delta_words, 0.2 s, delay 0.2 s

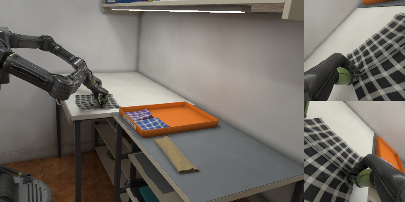R -257 501 1424, 4 100 0, 89 -3 45, 0, tips 15 39 125, 24 50 125, 4 48 126, -10 43 56, -22 42 51. L -334 502 1642, 2 100 1, -95 2 -32, 0, tips 12 -39 125, 23 -51 126, 2 -50 125, -10 -43 56, -22 -41 51. Base. Camera 1318, 2 30 95, 100 -7 0

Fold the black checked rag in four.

R right 1 up 5 near 1 tipaway 0t502522491i497491496m501489493r500501500l501499500 L left 1 up 5 away 1 tipaway 0t505475490i497511495m503511494r500499500l500500500 B500500500
